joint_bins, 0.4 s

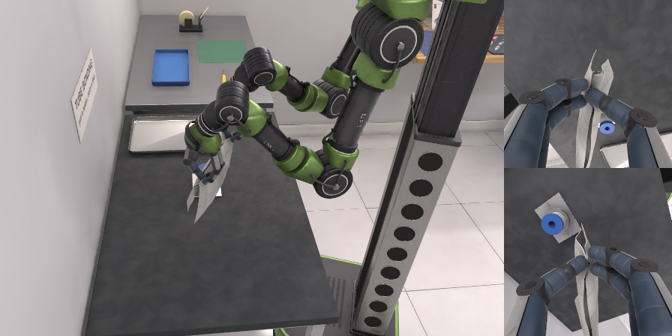R joints -54 24 105 -34 -102 -138, 434 159 232, 0 0 -100, -100 7 0, 1, tips 0 -9 143, 12 9 145, -12 9 145. L joints 26 5 132 19 -101 160, 448 362 232, -1 0 -100, 100 -7 -1, 0, tips 0 6 143, 12 -8 145, -12 -8 145. Torso joints 709. Base. Camera 154 1213 949, 16 -78 -61, -97 -24 5

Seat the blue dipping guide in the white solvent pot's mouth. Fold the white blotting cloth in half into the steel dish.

128 128 128 128 128 128 0 128 128 128 128 128 128 128 128 128 128 128 128 128 128 128 0 128 128 128 128 128 128 128 128 128 128 143 148 80
